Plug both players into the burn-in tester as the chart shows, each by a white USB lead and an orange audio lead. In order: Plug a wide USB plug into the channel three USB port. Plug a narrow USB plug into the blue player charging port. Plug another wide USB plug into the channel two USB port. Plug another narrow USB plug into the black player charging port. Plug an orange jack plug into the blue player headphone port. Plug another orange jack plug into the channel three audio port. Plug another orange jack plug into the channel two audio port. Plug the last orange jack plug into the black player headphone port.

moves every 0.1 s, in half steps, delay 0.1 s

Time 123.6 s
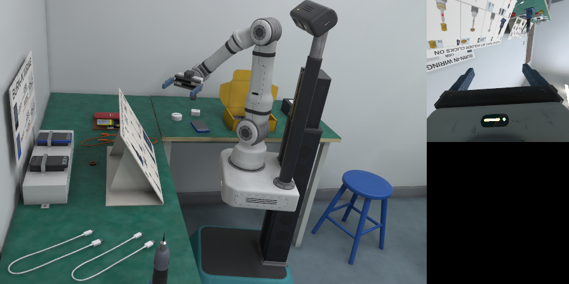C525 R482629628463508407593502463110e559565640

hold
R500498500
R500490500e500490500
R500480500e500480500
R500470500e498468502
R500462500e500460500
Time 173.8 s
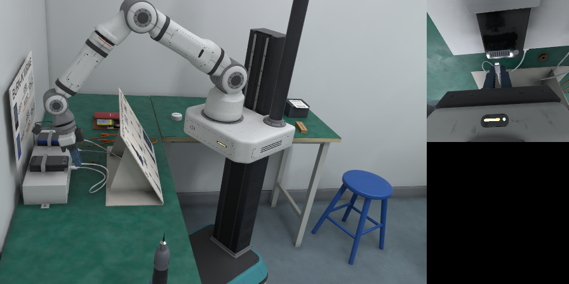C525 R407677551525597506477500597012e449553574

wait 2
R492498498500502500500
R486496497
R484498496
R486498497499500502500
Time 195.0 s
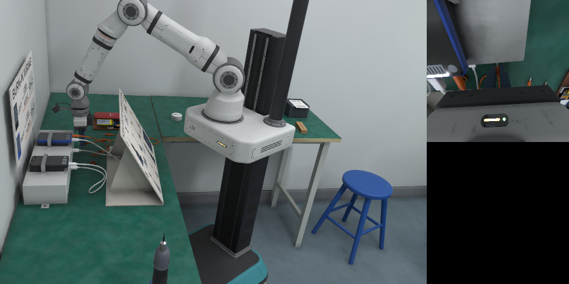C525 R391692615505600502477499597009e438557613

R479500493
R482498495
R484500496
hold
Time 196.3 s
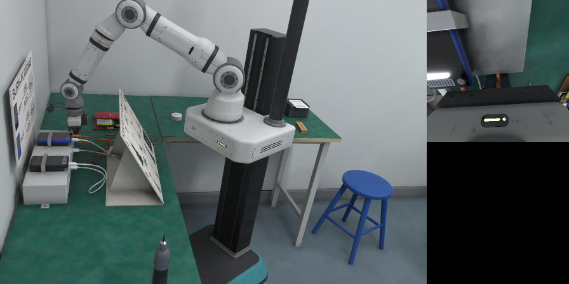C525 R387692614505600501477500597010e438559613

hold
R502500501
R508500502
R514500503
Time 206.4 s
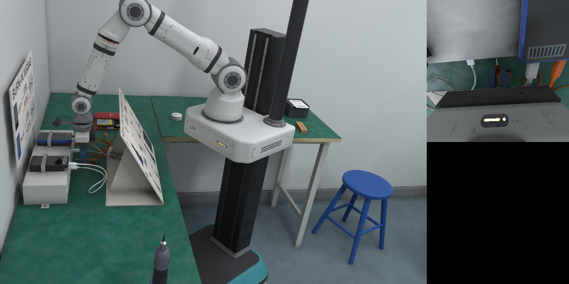C525 R401692584500600501477499597009e443553593

R481500492
R484500496
R486500497
R488498498
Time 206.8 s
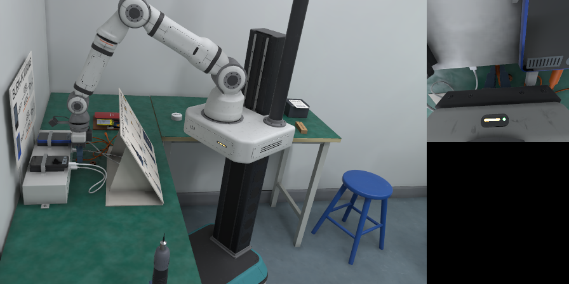C525 R398692583500600500477500597009e442554593

R489498499
R489498499
hold
hold
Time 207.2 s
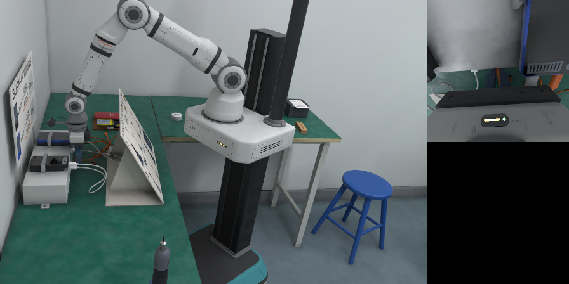C525 R397693582501600500477500597009e442555593

hold
R489496499
R481496497500500504500
R475496496
R473496495
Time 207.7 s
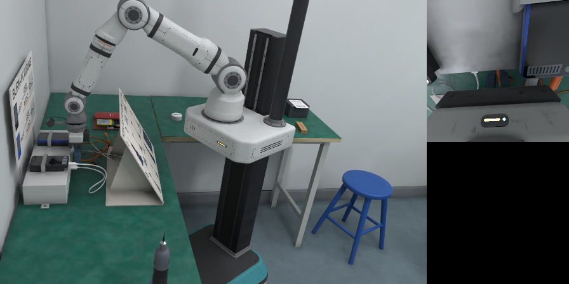C525 R396693582501600500477500597009e441555592

R475496496
hold
hold
hold
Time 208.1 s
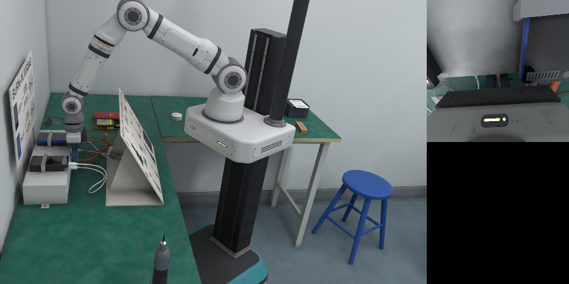C525 R395693582501600500477500597009e441556592

R493498501500500504500
R503500504499500502500
R505500503
hold
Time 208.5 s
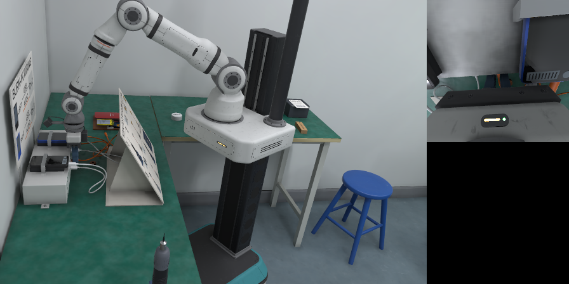C525 R395693582500600499476501597009e441556593

hold
R504500502501500498511
R503496504
R504480502
R504456502
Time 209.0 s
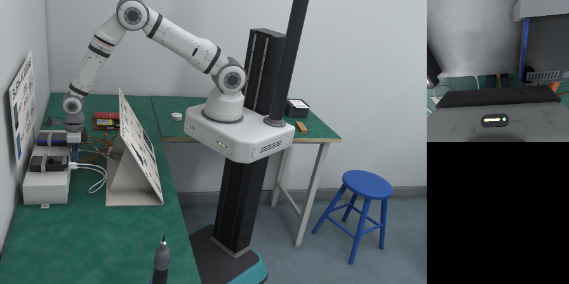C525 R395692582501600500476500597018e442555593

R504428500
R506408505500502500500
R508404524500512500500
R512416549500526500500
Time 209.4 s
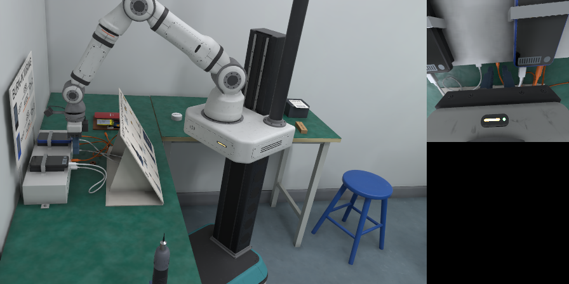C525 R396678583500600500477500597020e449542595

R514448580501544498500
R513476604501558498503
R511496617501566498500
R509500620502566501504
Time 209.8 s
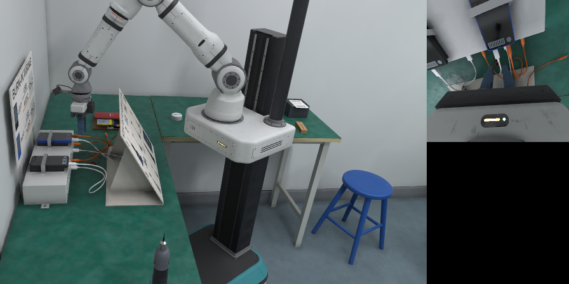C525 R398668600501600500510500600021e453536607

R509500620502566501500
R509500620501566498500
R507500619501566498500
R507500619501566498500
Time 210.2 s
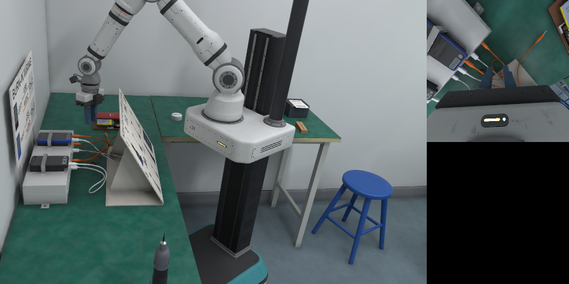C525 R400668624501600499553500585024e454536621

R508500617502566501503
R509504616502564501500
R516522599503556499500
R522544575503544499500
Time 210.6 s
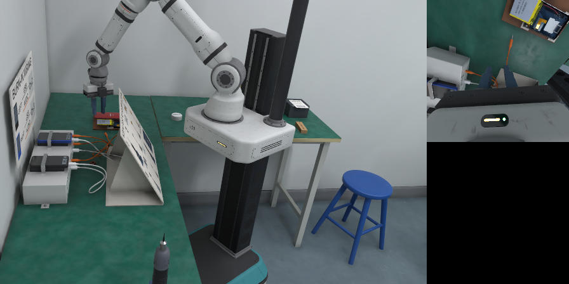C525 R402669648500600499585501553027e455538634

R522562539502526501500
R520568513502510501500
R513564500
R505554498
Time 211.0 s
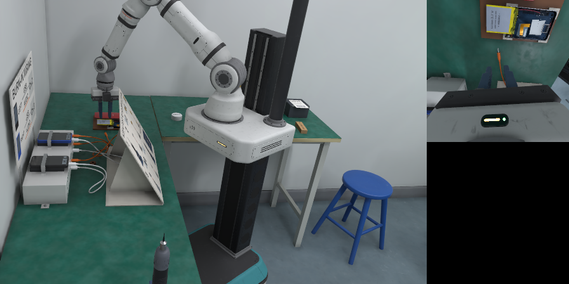C525 R406681655500600499592500538027e450545639

R500532500
hold
hold
hold
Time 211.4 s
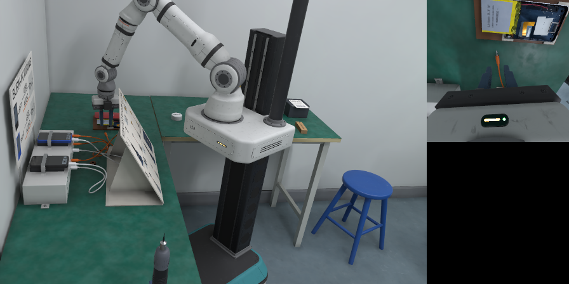C525 R406687655500600500592500539027e448548640

hold
R499512502
R500526504500498500500
R501544507500496500500
R501552507500496500500
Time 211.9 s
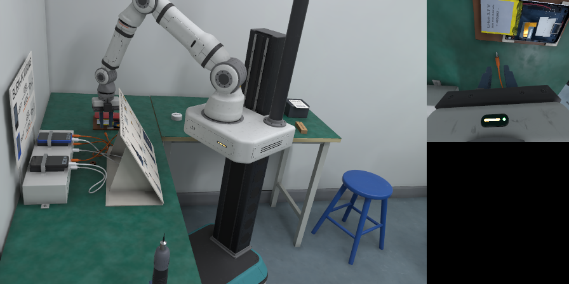C525 R406691656500600500592500540027e447552641

R502550505
R501540503500498500500
R500526500
R500516500
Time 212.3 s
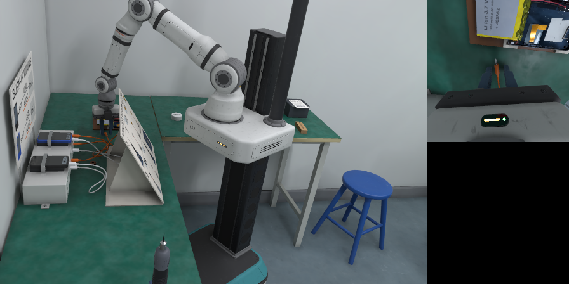C525 R406700657500600500591500541027e443559643

hold
hold
hold
R500506500500500500474
hold
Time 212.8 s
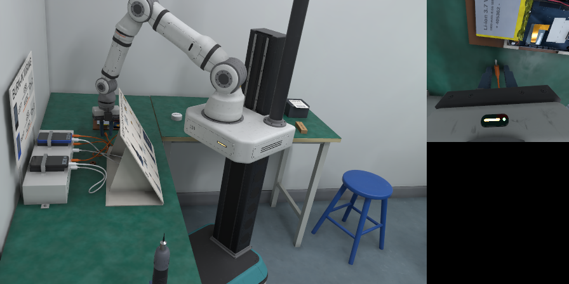C525 R406700657500600500591500541027e443559643

hold
hold
hold
hold
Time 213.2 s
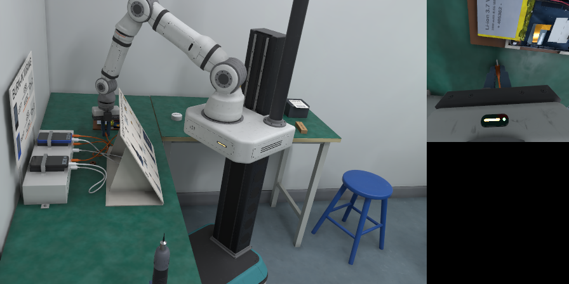C525 R405700657499600500591501541009e443559643

hold
hold
R504484497
R503460495
R495426488
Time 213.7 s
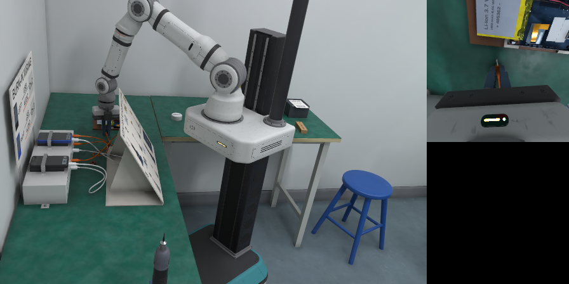C525 R406697656500600500591500541009e444556642

R489406483
R486396475498496499500
R488400462499490497500
R487412439499480497500
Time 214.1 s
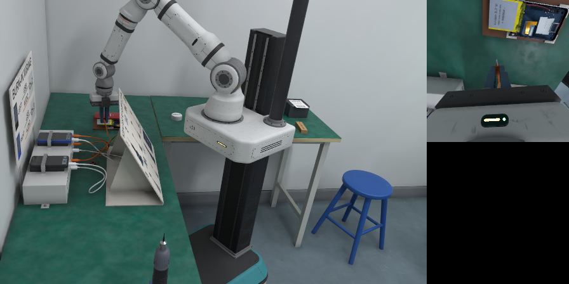C525 R404678651500600499590500544009e452542636

R486430418498470499500
R490456400498460499500
R490476391500452500500
R492490383500450500500
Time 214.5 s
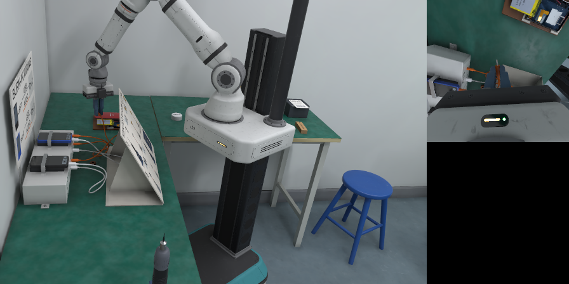C525 R402667632501600500576500565009e455535623

R494496382498448499500
R499498382498448499500
R502500381499448502500
R506500381499450502500
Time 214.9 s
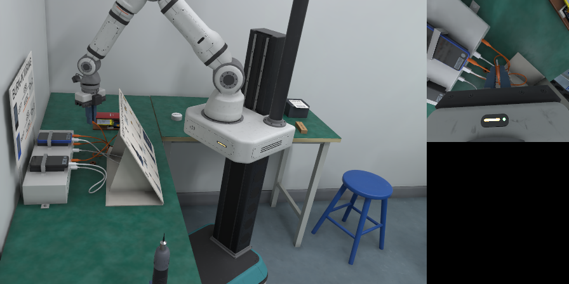C525 R401667608501600500547499588009e455534609

R510500381499450502500
R512500382498448499500
R513502380498448499500
R513502380498448499500
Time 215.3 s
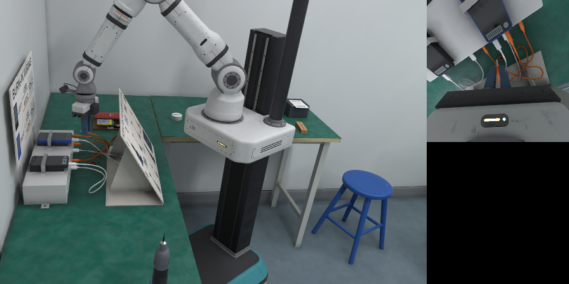C525 R404667584500600501513499599009e456534596

R514504383500450500500
R513518394500454500500
R512534409498462499500
R506548445498476499500
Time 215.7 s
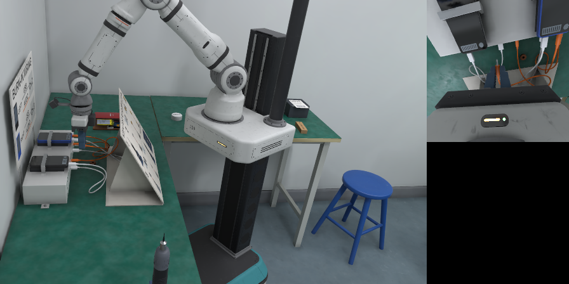C525 R406670562500600501481499598009e457538582

R503548477
R502532496499498502500
hold
hold
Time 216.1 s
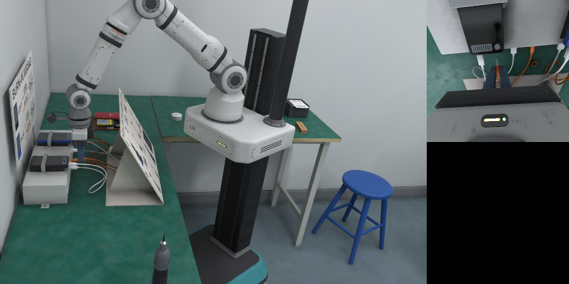C525 R407677559500600501477499597009e454542579

hold
hold
R492500498
R482500495498502499500
R480502494
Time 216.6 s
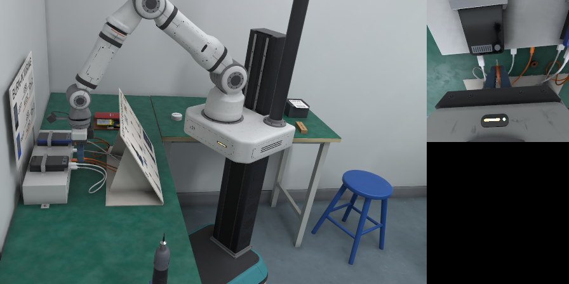C525 R405677559500600500477500597009e453543579

R482500495
R486500497
R488498498
hold
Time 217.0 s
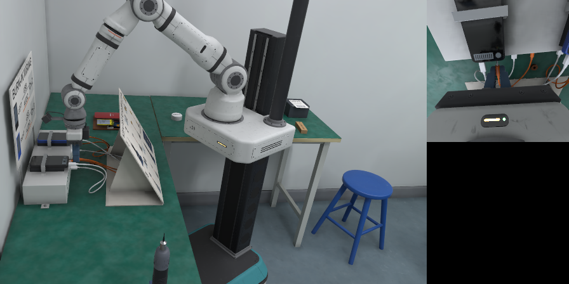C525 R402677558501600500478500597009e452545579

R496498500
R496498500501500503500
hold
hold
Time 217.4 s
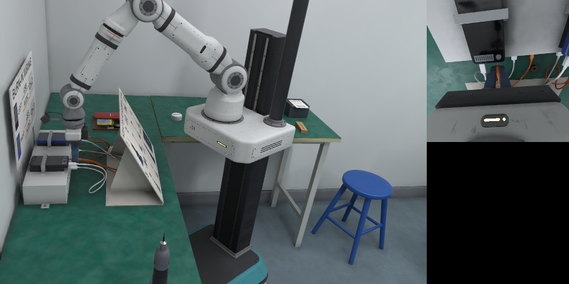C525 R402677558500600500478500597009e452545579

R497498501
R494498499
R489498499
R483498498499500502500
R481498497498500504500
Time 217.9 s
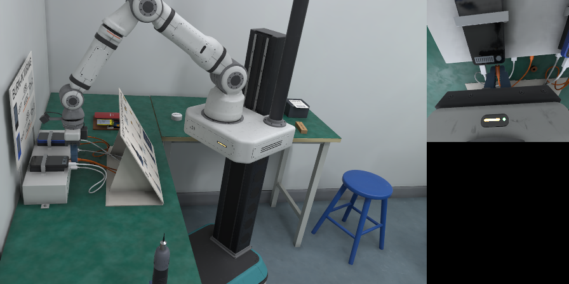C525 R401677557501600500477500597009e452546579

R481498497
R483498498
hold
hold
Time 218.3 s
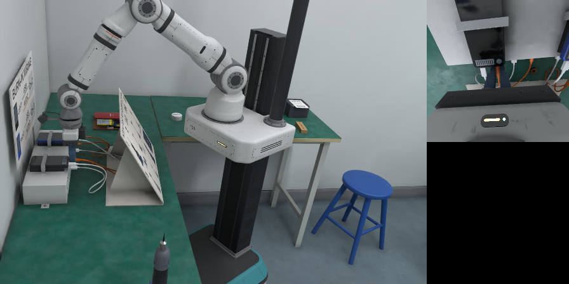C525 R400677557500600500477500597009e451546579

R486498497
R481498497
hold
hold
R491500500
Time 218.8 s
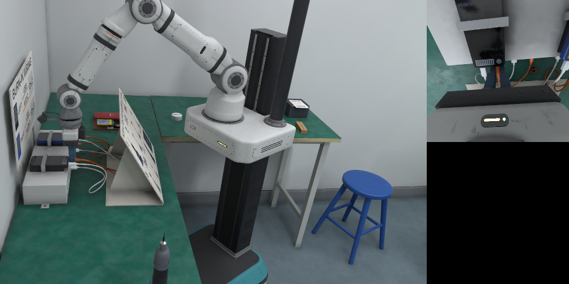C525 R400677557501600500477500597009e451547579

R502500501499500502500
R504500502
hold
hold
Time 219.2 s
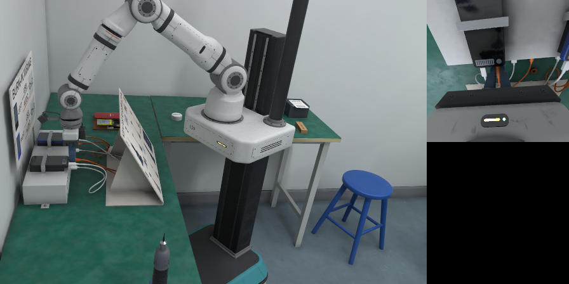C525 R400677557500600499477501597009e452546579

R504500502500500500511
R502498501
R504482502
R504460502500500500508
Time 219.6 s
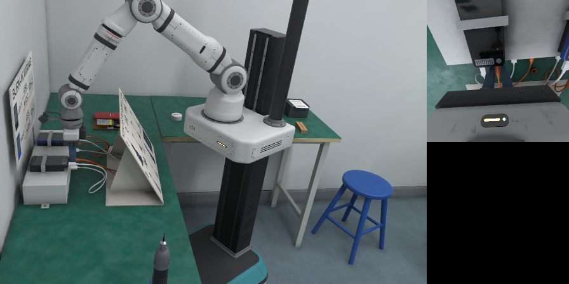C525 R400677557500600499477501597020e452545580

R508434502
R510412503500500500522
R506396501
R504392500501500498535
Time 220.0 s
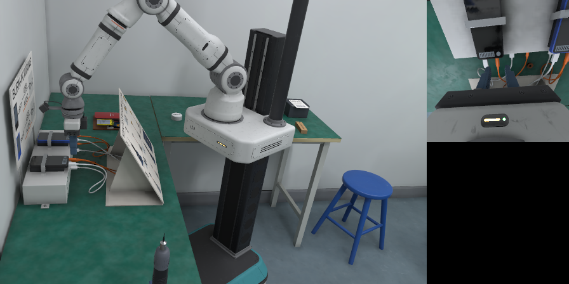C525 R402663558499600499477501597040e460535583

R500392500
R498400499500500500527
R498420499
R500442500
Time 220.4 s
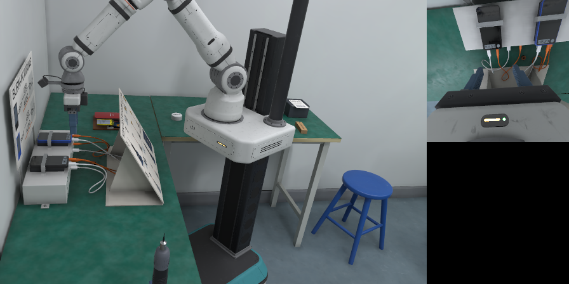C525 R402642558499600499477501597076e469525587

R500470500
hold
hold
hold
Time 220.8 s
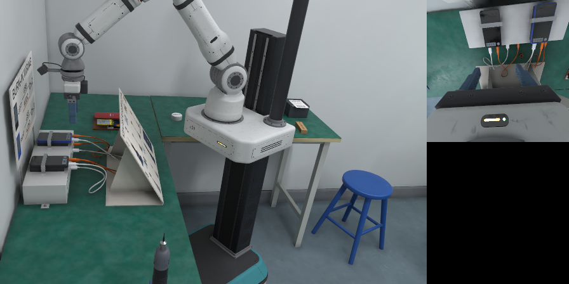C525 R402637558500600499477501597080e471524587

hold
hold
hold
hold
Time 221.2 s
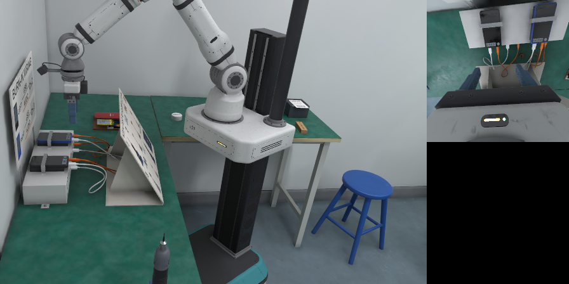C525 R402637558500600499477501597080e470524587

hold
hold
hold
hold
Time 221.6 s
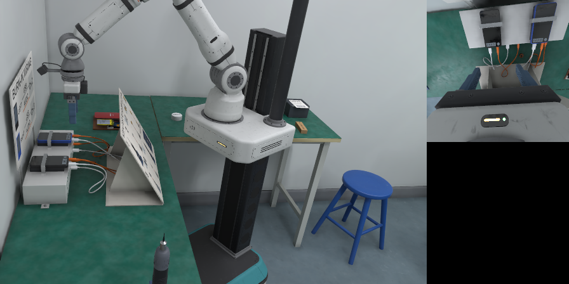C525 R402637558500600499477501597080e470524587

done
